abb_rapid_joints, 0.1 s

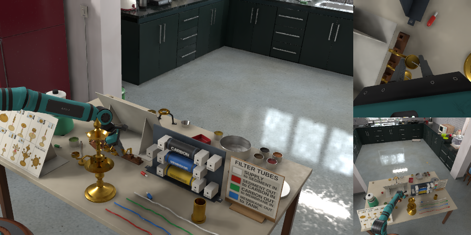R joints 7 4 109 -13 45 -144, 748 -117 84, 35 -20 -91, -57 -82 -4, 35. Base. Camera -71 -1615 1173, 54 70 -46, 81 -59 5
MoveAbsJ [6.8,4.3,109.4,-12.8,44.6,-144.1], vmax, fine, tool0;
g_MoveTo 34.8;
Set_base [0.0,0.0,0.0];

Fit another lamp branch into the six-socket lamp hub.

MoveAbsJ [5.9,4.1,107.5,-16.5,48.8,-132.3], vmax, fine, tool0;
g_MoveTo 24.9;
Set_base [0.0,0.1,0.0];
